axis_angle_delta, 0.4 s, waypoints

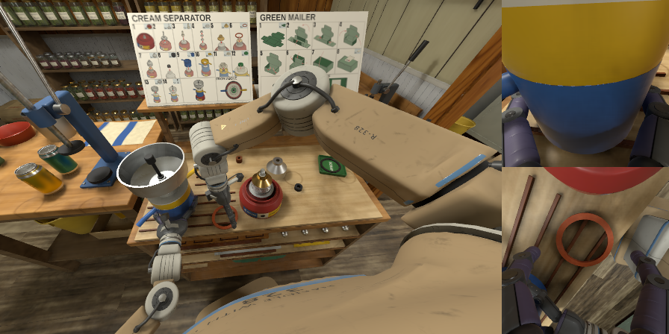R 394 -64 74, 0 0 -100, -98 -19 0, 118, tips 0 -67 147, 0 68 147. L 506 91 52, 97 -16 -18, -16 -99 0, 126, tips 0 73 146, 0 -72 146. Base. Head -24 47. Camera 92 -32 606, 62 -28 -73, -41 -91 0

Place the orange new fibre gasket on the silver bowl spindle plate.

right position: 0.0 0.1 -3.4; gripper: 11.1; thumb: 0.0 0.3 -0.1; index: 0.0 -0.6 -0.1
left position: 0.0 0.0 0.0; rotation: 0.68 -0.70 0.21 0.1; gripper: 11.4; thumb: 0.0 -4.9 0.4; index: 0.0 6.5 -0.1
base: 0.0 0.0 0.0
